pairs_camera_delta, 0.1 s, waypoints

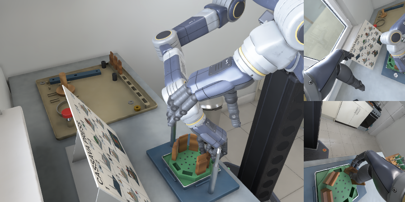R 179 162 838, -2 82 57, 96 17 -21, 15, tips 15 29 124, 24 60 125, 6 59 125, -10 43 56, -22 42 51. L 102 32 522, 1 81 59, 97 13 -19, 96, tips 15 12 123, 21 -106 124, 4 -106 125, -13 -107 122, -28 -104 102. Base. Camera 725, -1 -81 -59

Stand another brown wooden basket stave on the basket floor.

R: position x=+0 y=+0 z=+0 rotation rx=+0.3 ry=+0.3 rz=+0.1 grip=+7 thumb thumb_x=+0 thumb_y=-3 thumb_z=+0 index index_x=+0 index_y=+5 index_z=+0 middle middle_x=+0 middle_y=+6 middle_z=+0 ring ring_x=+0 ring_y=-1 ring_z=+2 little little_x=+0 little_y=-1 little_z=+1 | L: position x=+0 y=+0 z=+0 rotation rx=+0.2 ry=-0.3 rz=+0.4 | base forward=+0 left=+0 turn_left=+0.0
